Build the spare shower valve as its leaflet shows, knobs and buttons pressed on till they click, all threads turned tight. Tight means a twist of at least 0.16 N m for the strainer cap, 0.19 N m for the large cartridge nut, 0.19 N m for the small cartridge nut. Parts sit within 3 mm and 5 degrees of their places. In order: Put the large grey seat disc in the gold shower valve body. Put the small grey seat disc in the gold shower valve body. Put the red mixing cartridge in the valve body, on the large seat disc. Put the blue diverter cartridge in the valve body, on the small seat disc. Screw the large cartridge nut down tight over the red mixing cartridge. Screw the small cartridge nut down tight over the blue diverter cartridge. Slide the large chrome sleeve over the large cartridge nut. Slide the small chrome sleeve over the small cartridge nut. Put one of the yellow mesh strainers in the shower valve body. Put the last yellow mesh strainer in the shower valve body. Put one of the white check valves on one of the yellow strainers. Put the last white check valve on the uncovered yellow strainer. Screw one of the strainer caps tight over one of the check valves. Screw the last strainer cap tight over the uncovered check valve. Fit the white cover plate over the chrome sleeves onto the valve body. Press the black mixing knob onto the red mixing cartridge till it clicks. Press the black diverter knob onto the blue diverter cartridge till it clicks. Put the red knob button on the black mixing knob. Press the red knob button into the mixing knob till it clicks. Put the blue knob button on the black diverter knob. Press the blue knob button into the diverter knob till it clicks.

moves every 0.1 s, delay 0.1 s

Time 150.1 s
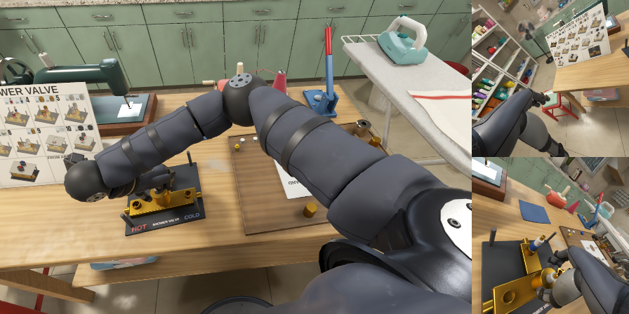C550 R448634330500600500553500585041t521518625i524573625m505574626r490543556l478541551e506565336 L370576227500600500565500424096t515512623i521394624m504394625r487393622l472396602e395585154 E470550

Rt498495500i500505500m500505500r500499502l500499501
Rt496497500m501503500r500500504l501498505
Rt496499500r500498506l500499504
Rt496501500r500499503l500499503
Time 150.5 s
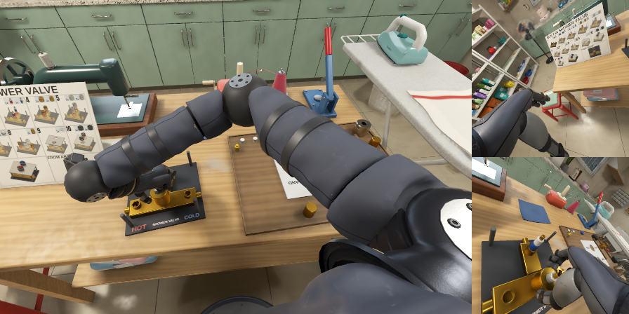C550 R448634329500600500553500585050t518514625i524578625m505579626r490542559l478540554e506566336 L370576227500600500565500424096t515512623i521394624m504394625r487393622l472396602e395585154 E470550

Rr500500502l501499504
Rr500500502l501499504
hold
Rr500500502
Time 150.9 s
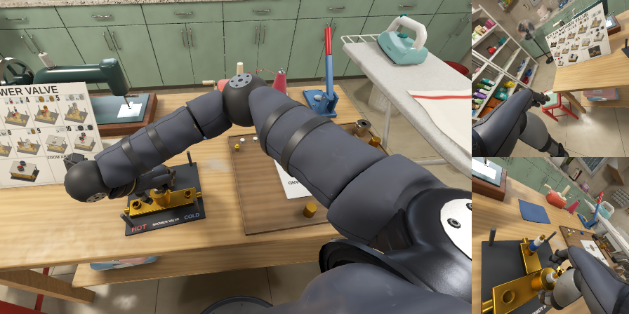C550 R448634329500600500553500585049t515515625i524578625m506579626r490541563l479539559e506566336 L370576227500600500565500424096t515512623i521394624m504394625r487393622l472396602e395585154 E470550

Rr500500502
Rl500500501
Rr500499501
Rr500499501
R500499500
R500499500500498500500
R500499500500494500500
R500499500500489500500
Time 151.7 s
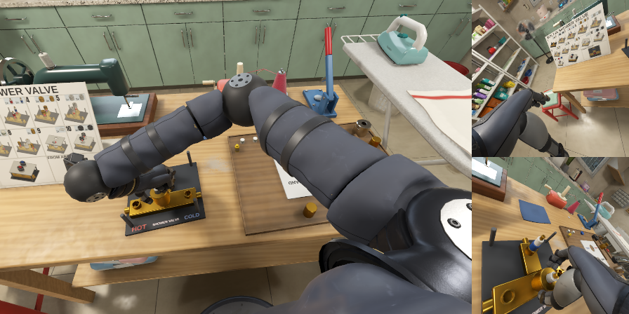C550 R448633329500600500552500585049t515515625i524578625m506579626r490540566l478539560e506565337 L370576227500600500565500424096t515512623i521394624m504394625r487393622l472396602e395585154 E470550

R500499500500484500500
R501500500500478500500e511488507
R501500500500475500500
R500499500500475500500
